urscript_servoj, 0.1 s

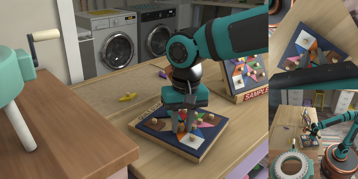R joints -18 -5 118 0 67 39, 555 158 45, 0 0 -100, 37 93 0, 29. Base. Camera 185 498 418, 78 -41 -46, -48 -88 -3
servoj([-0.3106, -0.0883, 2.0550, -0.0010, 1.1699, 0.6856])
rq_move(189)
set_base([0.000, 0.000, 0.0000])

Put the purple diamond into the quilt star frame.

servoj([-0.2774, -0.0740, 1.9870, -0.0007, 1.2248, 0.5475])
set_base([0.000, 0.000, -0.0001])
